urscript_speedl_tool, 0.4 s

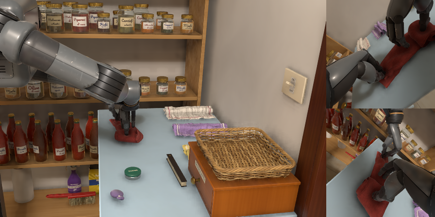R -129 597 1304, 2 100 -3, -15 3 99, 53, tips 17 11 124, 27 80 124, 6 80 125, -16 80 121. L -181 610 1449, 4 100 -1, -100 4 -8, 0, tips 16 -44 123, 24 -50 125, 6 -47 125, -13 -47 121. Base. Camera 630, 1 36 93, 100 -4 0

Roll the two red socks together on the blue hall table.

speedl(in_tool([0.000, -0.002, -0.028, 0.00, 0.00, 0.00]), a=5) # right
rq_move(120) # right
set_thumb([0.000, 0.005, 0.000]) # right
set_index([0.000, 0.000, 0.000]) # right
set_middle([0.000, 0.000, 0.000]) # right
set_ring([0.000, 0.000, 0.000]) # right
speedl(in_tool([0.000, 0.000, 0.000, 0.00, 0.00, 0.00]), a=5) # left
rq_move(255) # left
set_thumb([0.000, 0.000, 0.000]) # left
set_index([0.000, 0.000, 0.000]) # left
set_middle([0.000, 0.000, 0.000]) # left
set_ring([0.000, 0.000, 0.000]) # left
set_base([0.000, 0.000, 0.000])
